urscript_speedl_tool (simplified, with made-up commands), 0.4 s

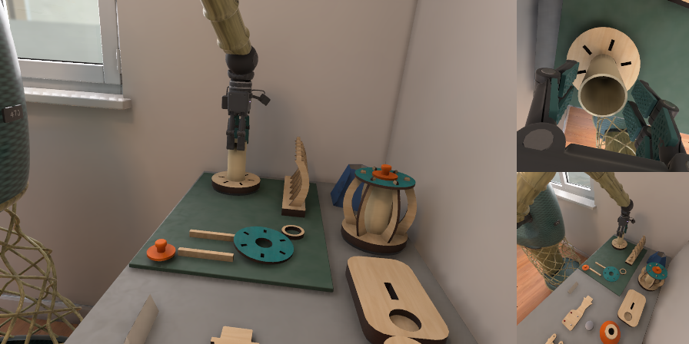R -45 234 947, 0 100 1, -11 1 -99, 68. Camera 389, 2 32 95, 100 -7 0

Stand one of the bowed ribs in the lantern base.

speedl(in_tool([0.053, -0.020, -0.107, -0.01, -0.01, 0.00]), a=5)
rq_move(191)
